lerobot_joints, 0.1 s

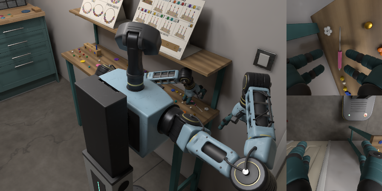R joints 65 110 -29 136 125 -109 -54, 250 -351 1071, 0 0 -100, 0 100 0, 112, tips 19 -66 131, 19 66 131, -19 66 131, -19 -66 131. L joints 53 22 -59 97 -143 86 -141, 559 41 854, 46 -12 -88, -83 30 -48, 40, tips 19 28 112, 19 -28 112, -19 -28 112, -19 28 112. Torso joints 634. Base. Camera -452 -585 1706, 55 59 -58, 73 -68 1
{"right_j1.pos": 65.4, "right_j2.pos": 110.0, "right_j3.pos": -28.6, "right_j4.pos": 135.7, "right_j5.pos": 124.7, "right_j6.pos": -108.8, "right_j7.pos": -53.7, "right_grip.pos": 100, "right_thumb_x.pos": 18.5, "right_thumb_y.pos": -65.9, "right_thumb_z.pos": 131.1, "right_index_x.pos": 18.6, "right_index_y.pos": 65.7, "right_index_z.pos": 131.2, "right_middle_x.pos": -18.6, "right_middle_y.pos": 65.7, "right_middle_z.pos": 131.2, "right_ring_x.pos": -18.6, "right_ring_y.pos": -65.8, "right_ring_z.pos": 131.2, "left_j1.pos": 53.5, "left_j2.pos": 21.8, "left_j3.pos": -59.4, "left_j4.pos": 96.7, "left_j5.pos": -143.3, "left_j6.pos": 85.8, "left_j7.pos": -140.8, "left_grip.pos": 36, "left_thumb_x.pos": 18.6, "left_thumb_y.pos": 27.9, "left_thumb_z.pos": 112.2, "left_index_x.pos": 18.6, "left_index_y.pos": -28.0, "left_index_z.pos": 112.3, "left_middle_x.pos": -18.6, "left_middle_y.pos": -27.9, "left_middle_z.pos": 112.2, "left_ring_x.pos": -18.6, "left_ring_y.pos": 27.8, "left_ring_z.pos": 112.2, "t1.pos": 634.0, "forward.pos": 0.0, "left.pos": 0.0, "turn_left.pos": 0.0}

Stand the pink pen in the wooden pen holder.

{"right_j1.pos": 65.3, "right_j2.pos": 110.0, "right_j3.pos": -28.7, "right_j4.pos": 135.6, "right_j5.pos": 124.7, "right_j6.pos": -108.8, "right_j7.pos": -53.7, "right_grip.pos": 100, "right_thumb_x.pos": 18.5, "right_thumb_y.pos": -65.8, "right_thumb_z.pos": 131.2, "right_index_x.pos": 18.6, "right_index_y.pos": 65.7, "right_index_z.pos": 131.2, "right_middle_x.pos": -18.6, "right_middle_y.pos": 65.7, "right_middle_z.pos": 131.2, "right_ring_x.pos": -18.6, "right_ring_y.pos": -65.7, "right_ring_z.pos": 131.2, "left_j1.pos": 54.3, "left_j2.pos": 20.4, "left_j3.pos": -58.6, "left_j4.pos": 92.9, "left_j5.pos": -139.8, "left_j6.pos": 86.9, "left_j7.pos": -142.7, "left_grip.pos": 25, "left_thumb_x.pos": 18.6, "left_thumb_y.pos": 18.9, "left_thumb_z.pos": 109.2, "left_index_x.pos": 18.6, "left_index_y.pos": -19.0, "left_index_z.pos": 109.3, "left_middle_x.pos": -18.6, "left_middle_y.pos": -18.9, "left_middle_z.pos": 109.2, "left_ring_x.pos": -18.6, "left_ring_y.pos": 18.8, "left_ring_z.pos": 109.2, "t1.pos": 634.0, "forward.pos": 0.0, "left.pos": 0.0, "turn_left.pos": 0.0}
